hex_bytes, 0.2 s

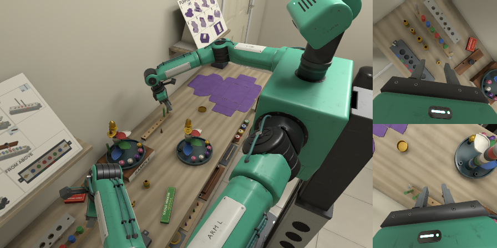R -95 800 1023, 39 92 6, 18 -1 -98, 35. L -307 720 354, -42 90 -8, -19 -1 98, 51. Base. Camera 975, 0 67 74, 100 0 0

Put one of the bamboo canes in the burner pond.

7B07858698CB89266EAE28008008008008008008A0800800800
